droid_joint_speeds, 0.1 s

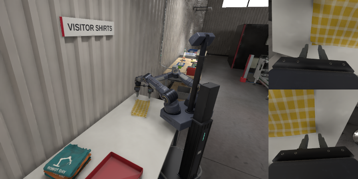R joints -5 78 35 60 -60 68 4, 573 33 75, 0 0 -100, 75 -67 0, 34. L joints -1 78 5 36 -27 69 -119, 679 152 75, 0 0 -100, -74 67 0, 34. Torso joints 589. Base. Camera -776 1093 889, 79 -48 -39, -51 -86 4

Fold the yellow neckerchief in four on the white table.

[-0.02, 0.09, -0.04, -0.02, -0.02, -0.07, -0.01, 0.69, 0.06, -0.02, -0.02, 0.17, -0.02, -0.15, 0.01, 0.69, 0.000, 0.000, 0.000, 0.00]
